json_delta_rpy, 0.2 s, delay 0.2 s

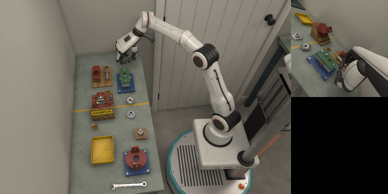R 582 -409 97, 5 4 -100, 92 38 6, 0, tips 24 51 154, 26 80 156, 9 64 89, -15 60 80, -31 59 73. Base. Camera 503 617 1147, -2 -59 -81, -100 4 0

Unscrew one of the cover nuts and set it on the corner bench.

{"arm": {"position": {"x": -7.8, "y": -14.4, "z": -1.1}, "rotation": {"roll": 0.2, "pitch": 0.2, "yaw": -11.4}}}
